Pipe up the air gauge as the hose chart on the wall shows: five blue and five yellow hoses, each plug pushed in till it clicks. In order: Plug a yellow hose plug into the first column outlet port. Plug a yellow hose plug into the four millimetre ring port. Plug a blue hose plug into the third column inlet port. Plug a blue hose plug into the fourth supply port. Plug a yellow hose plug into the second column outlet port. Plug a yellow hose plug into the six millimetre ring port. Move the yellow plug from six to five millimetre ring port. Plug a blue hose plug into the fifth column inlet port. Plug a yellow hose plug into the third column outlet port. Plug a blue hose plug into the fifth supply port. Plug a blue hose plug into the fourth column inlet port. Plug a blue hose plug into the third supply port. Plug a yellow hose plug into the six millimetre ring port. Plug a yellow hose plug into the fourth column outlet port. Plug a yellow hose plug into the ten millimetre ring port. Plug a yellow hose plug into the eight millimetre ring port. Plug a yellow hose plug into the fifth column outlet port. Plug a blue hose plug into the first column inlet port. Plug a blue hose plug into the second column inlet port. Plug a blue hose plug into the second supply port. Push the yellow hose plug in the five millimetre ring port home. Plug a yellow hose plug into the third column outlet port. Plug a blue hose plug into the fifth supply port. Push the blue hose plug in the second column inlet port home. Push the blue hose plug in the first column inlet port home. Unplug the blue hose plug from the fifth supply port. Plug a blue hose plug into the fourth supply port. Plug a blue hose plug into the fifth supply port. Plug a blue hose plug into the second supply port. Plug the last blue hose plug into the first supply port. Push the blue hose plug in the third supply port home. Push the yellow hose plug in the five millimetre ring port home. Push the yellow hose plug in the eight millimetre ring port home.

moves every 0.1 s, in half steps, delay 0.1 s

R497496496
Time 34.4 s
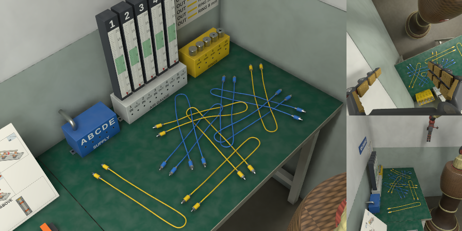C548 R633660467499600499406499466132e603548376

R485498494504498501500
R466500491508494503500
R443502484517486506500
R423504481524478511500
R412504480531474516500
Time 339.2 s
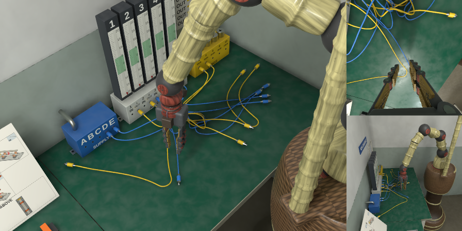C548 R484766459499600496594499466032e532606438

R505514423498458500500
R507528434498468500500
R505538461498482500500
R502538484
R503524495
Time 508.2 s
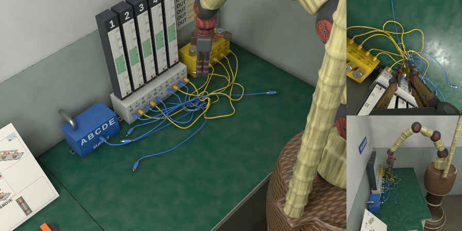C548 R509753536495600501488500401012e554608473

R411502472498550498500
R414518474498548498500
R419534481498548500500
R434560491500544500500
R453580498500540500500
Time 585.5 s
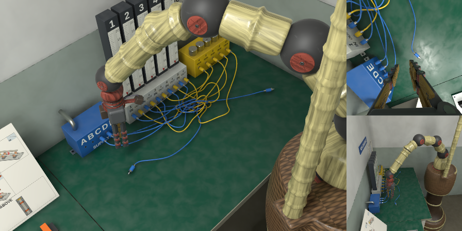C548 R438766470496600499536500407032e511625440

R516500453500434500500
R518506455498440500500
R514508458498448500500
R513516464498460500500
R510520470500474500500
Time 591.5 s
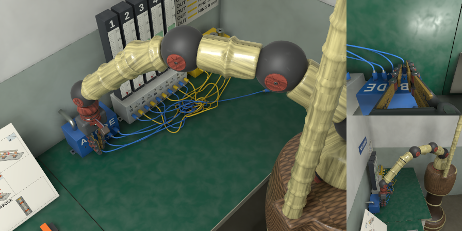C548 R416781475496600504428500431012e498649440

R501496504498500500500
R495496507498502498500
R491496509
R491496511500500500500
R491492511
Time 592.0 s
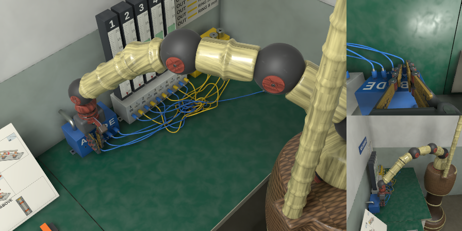C548 R414781477498600503427500432012e497652441

R490490514
R486490516
R482490519
R484490518
hold
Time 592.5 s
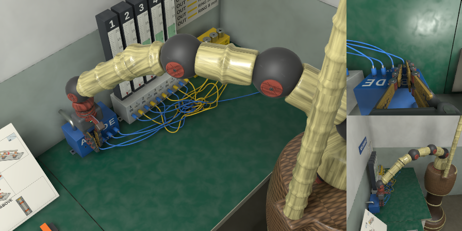C548 R413781479499600501427500431012e497657443

R498492502
R503494495
R505494495
hold
hold
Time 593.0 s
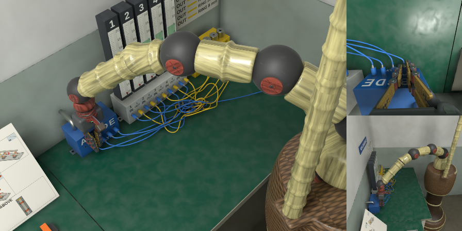C548 R413781479497600503427500431012e497655442

hold
R506494497500500500510
R506494497500500500506
hold
hold
R504494497
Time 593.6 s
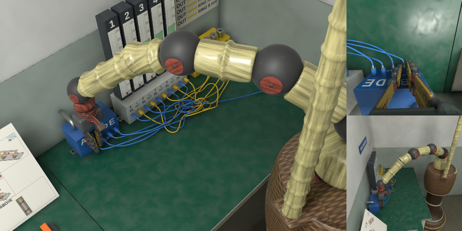C548 R413781478498600502427500431018e497654442

hold
hold
hold
hold
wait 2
R504470499
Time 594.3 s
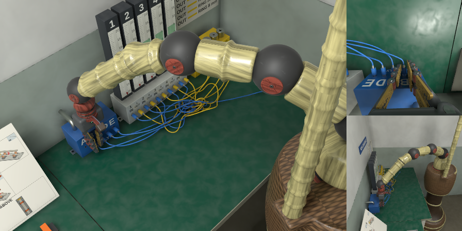C548 R413781478498600503427500431018e497654442

R508440501500502500514
R515406504500508502500
R527394508500514500500
R549396519500520500500
R573418528500526498500
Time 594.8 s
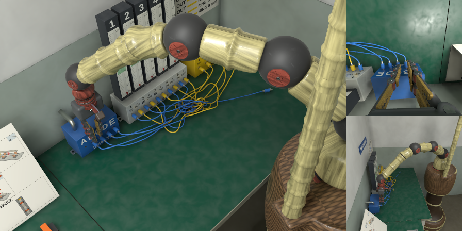C548 R416765479497600503424500435022e502640442

R592448538500530498500
R603474542500532498500
R607490544498532498500
R607494542500534498500
R607496542500536498500
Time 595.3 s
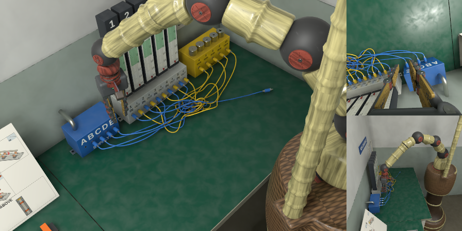C548 R440753489498600503409499458032e516620446

R607496542500536500500
R605496542500536500500
R605496542500536498500
R605496542500538498500
R603496542500538498500
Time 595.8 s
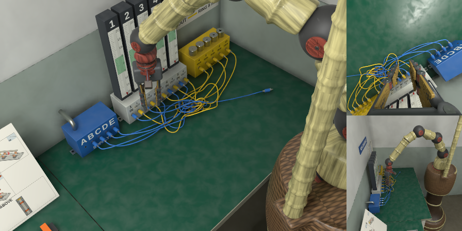C548 R468753501499600504400499491032e530610452

R603496540502538498500
R603496540502540498500
R603496540500540500500
R603498540500538500500
R603498542502538498500
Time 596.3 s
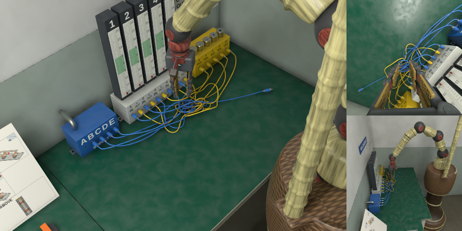C548 R496752512500600504404499528032e543604458

R603496542502540498500
R603496540500540498500
R603496540500538498500
R605498542500538498500
R605496544502538498500
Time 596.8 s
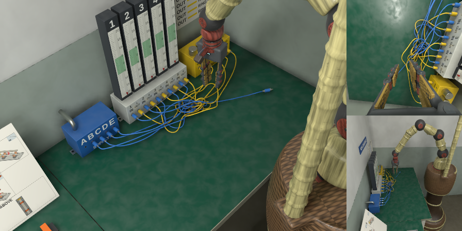C548 R523753523502600503421500561032e557602464

R605496544502536498500
R605496542502536500500
R605496542502534500500
R605496542500534498500
R607500544500532498500
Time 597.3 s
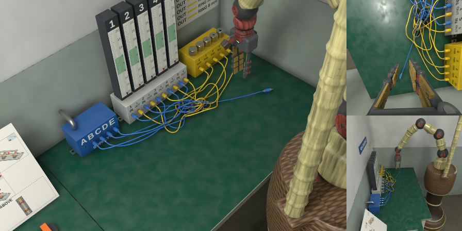C548 R551752534503600503446499584032e572601471

R607506544502530498500
R601528540502530498500
R586552534500528498500
R558576522500524498500
R528586512502518498500
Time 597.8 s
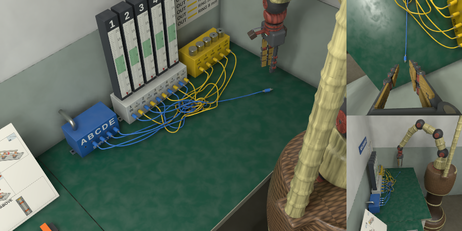C548 R578759545504600501473500596032e585607480

R508574501
R500552498
R498524498502500500500
hold
R500496498502500500500
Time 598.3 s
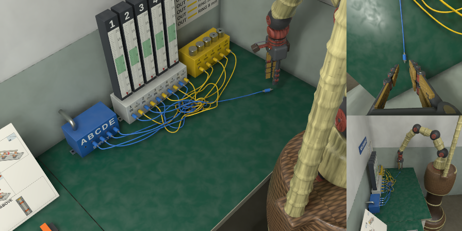C548 R582776547505600500481501598032e586619488

hold
hold
hold
hold
R498498498
R497498496
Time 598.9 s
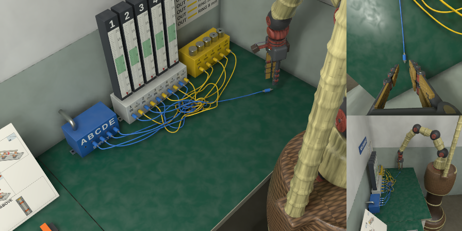C548 R582776547505600501481500598032e586619488

hold
hold
hold
R487514496500500500494
R475532495
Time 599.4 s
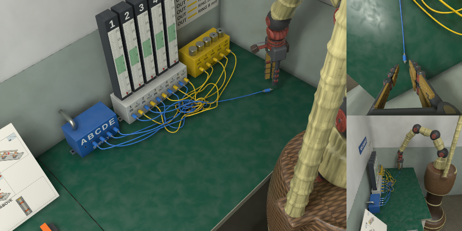C548 R581776547505600501481500598032e586619488

R471548494
R475552495502498500500
R485546494
R495532497
R500514498
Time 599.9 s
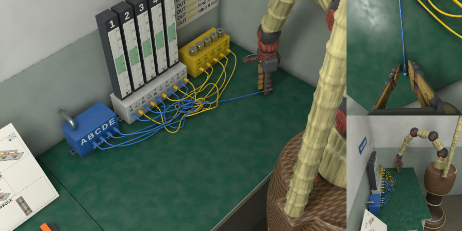C548 R575789546505600501480500598026e581629492

hold
hold
R502498498500500500474
hold
hold
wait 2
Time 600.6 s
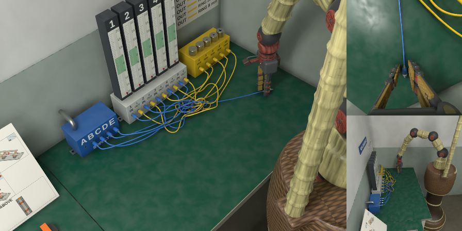C548 R575791546505600501480500598026e581630493

hold
hold
hold
hold
hold
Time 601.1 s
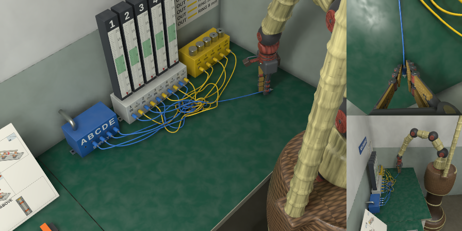C548 R575791546505600501480500598013e581630493

hold
hold
R498472498
R494444497
R475426497500494500500
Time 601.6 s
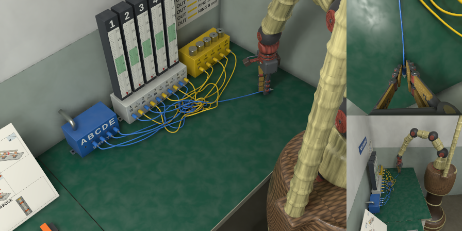C548 R575789546505600501480500598012e581629492

R455424496498484500500
R439432498498472500500
R433442499500464500500
R431452496500458500500
R433454495498454500500
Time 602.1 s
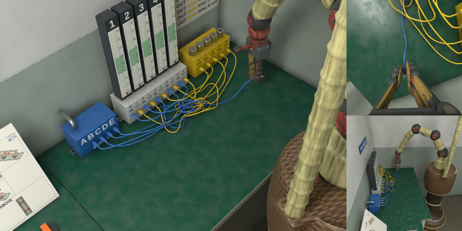C548 R563771546505600503462499592012e575616484

R433456497498452500500
R435458497500450500500
R434464493500450502500
R434464491500448502500
R436468489498448500500
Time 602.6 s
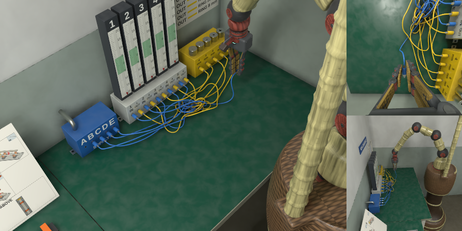C548 R544761545504600504425500566012e567611479

R436472487498446500500
R435478483498446502500
R436480479500446502500
R438482476500446500500
R438486474500446500500
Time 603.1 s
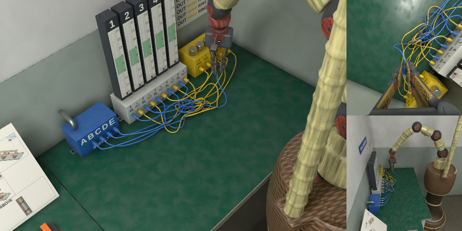C548 R526754541501600504402500521012e559608474

R438490472498444502500
R440492472498444502500
R440490472500444500500
R439492468500444500500
R441494466500446500500
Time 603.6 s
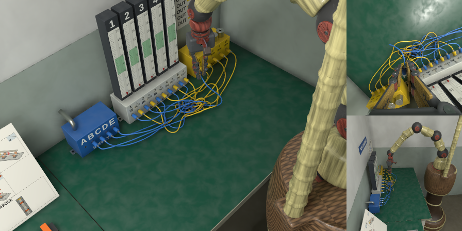C548 R508752534499600504405500469012e551608469

R442496464500446502500
R444496461498444502500
R446498459498444500500
R445500455500446500500
R447504451500448500500
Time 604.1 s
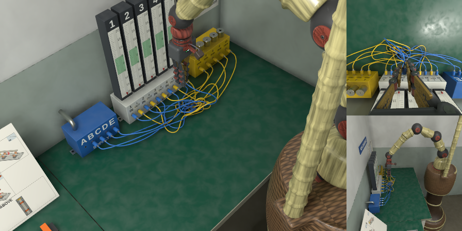C548 R492752525497600502434500425012e543610465

R448504449500448500500
R450504448498448500500
R450506446498450502500
R450508446500450502500
R450508444500452500500
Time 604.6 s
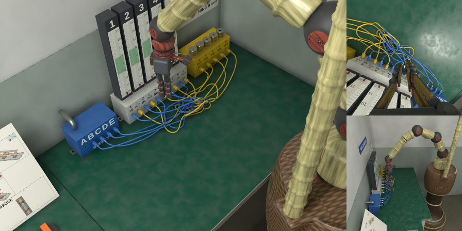C548 R477754511497600501477500403012e535612459

R448508443500454500500
R450510444500458500500
R452510448500464502500
R457510452498472502500
R461508455498480502500
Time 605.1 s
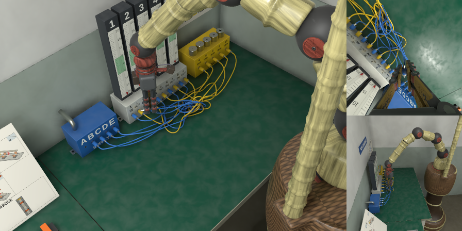C548 R462758497497600500518500402012e526615452

R466508460500488502500
R468508462500492502500
R473508467
R478506473498498500500
R490502483
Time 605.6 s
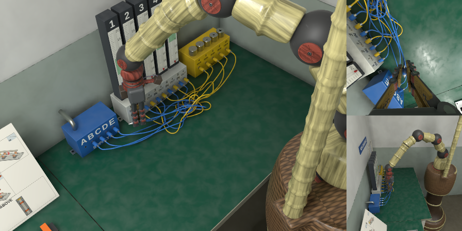C548 R452761487497600499529500404012e520619448

hold
R504494499500500502500
R504494499
hold
hold
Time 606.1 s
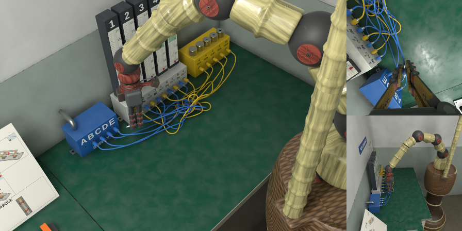C548 R451762485496600498530500405012e519619447

hold
hold
R504496499
hold
hold
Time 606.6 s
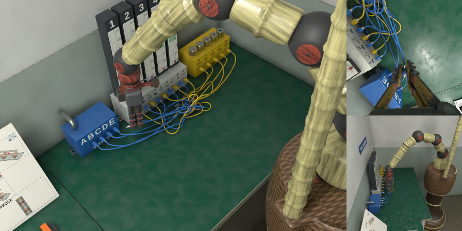C548 R451762485497600499530500405012e519619447

hold
R490500487
R476504475
R470506470
R468504470
R470504470
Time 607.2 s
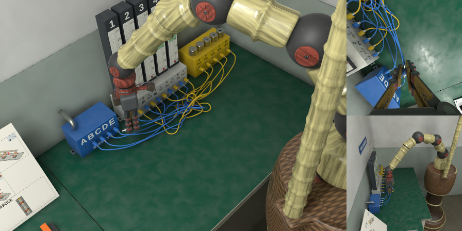C548 R446764481497600499530500405012e516622445

R470504470
R469504468
R468506470
R468506470
R470506470
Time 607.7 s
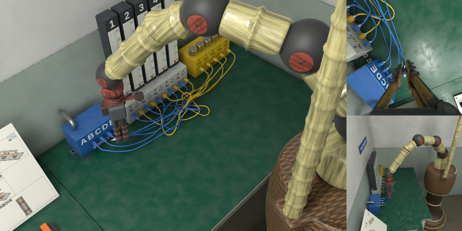C548 R437766473497600499530500405012e511626441

R472504472
R476502475
R488500484
hold
hold
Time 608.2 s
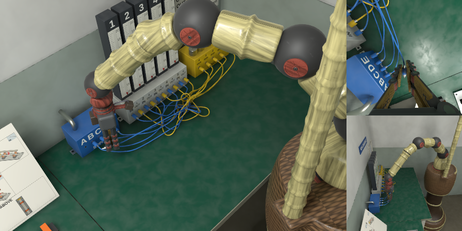C548 R430769467497600499530500405012e507630437

R502494500
hold
R499496496
R486502486
R472506476500502500500
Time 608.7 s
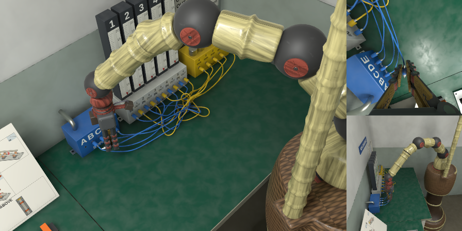C548 R430768467497600499530500405012e507630437

R468508470500510500500
R468508470500522502500
R470506474500538502500
R470502476499550504500
R473504478499556504500
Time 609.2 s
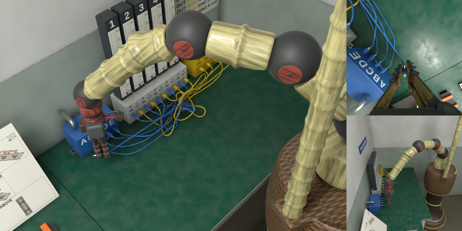C548 R422772461497600500514500401012e502636434

R473506482499560504500
R475510493498560502500
R478512505499560504500
R484514516501560504500
R489514522501558504500
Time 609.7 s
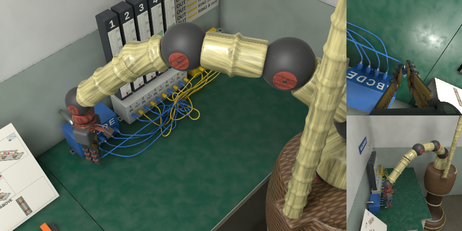C548 R416775459497600501461500408012e499642432

R487514526501552504500
R486514526501542504500
R486510526498524502500
R485506522498510502500
R490502514
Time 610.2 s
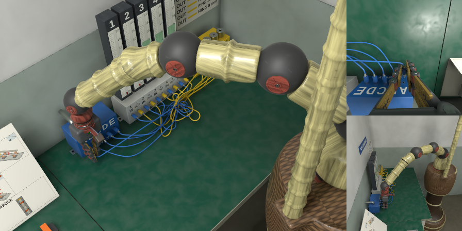C548 R412780467497600503428500430012e497650436

R495500507
hold
hold
hold
R497494490
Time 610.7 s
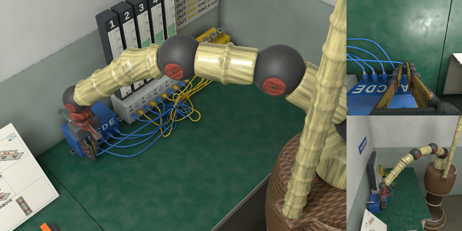C548 R411781469497600503428500431012e496653437

R494492485
R494492483
R494492483
R491492481
R491490481
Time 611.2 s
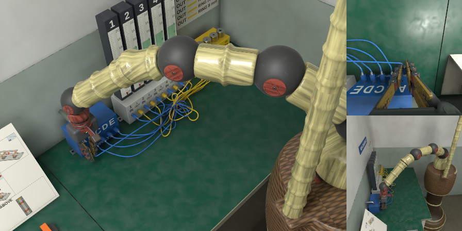C548 R410781467497600503428500431012e496653435

R491490481
R491490481
hold
hold
hold
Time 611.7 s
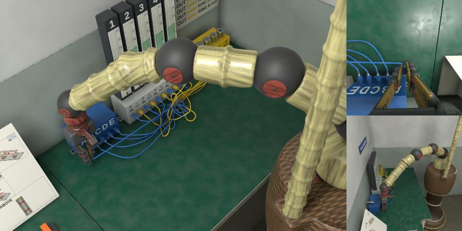C548 R408780464497600503428500431012e495653434

hold
Re488512500
hold
hold
hold
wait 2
